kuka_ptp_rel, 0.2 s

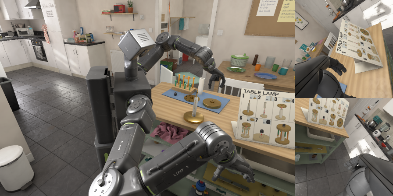R joints -64 61 92 126 90 -81 7, 313 -474 1024, 0 0 -100, 100 0 0, 81, tips 13 -10 103, 18 89 104, 3 90 105, -11 90 102, -24 88 86. L joints 135 17 -114 97 96 -69 79, 521 1 1115, 0 0 -100, -100 -3 0, 57, tips 13 -5 105, 20 -73 106, 5 -75 105, -9 -33 56, -18 -32 50. Torso joints 659. Base. Camera 10 -772 1476, 14 88 -45, 99 -16 -1

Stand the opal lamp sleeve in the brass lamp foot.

R: PTP_REL {A1 0.00, A2 -0.04, A3 -0.04, A4 -0.09, A5 0.02, A6 0.04, A7 -0.11}
L: PTP_REL {A1 0.16, A2 5.62, A3 -2.28, A4 0.29, A5 -1.01, A6 0.20, A7 -3.33}
L: GRIP(48.3)
L: SET_thumb({thumb_x 0.0, thumb_y -4.1, thumb_z -0.1})
L: SET_index({index_x 0.0, index_y 2.3, index_z 0.0})
L: SET_middle({middle_x 0.0, middle_y 3.1, middle_z 0.0})
L: SET_ring({ring_x 0.0, ring_y -0.9, ring_z -1.2})
L: SET_little({little_x 0.8, little_y 0.0, little_z -0.9})
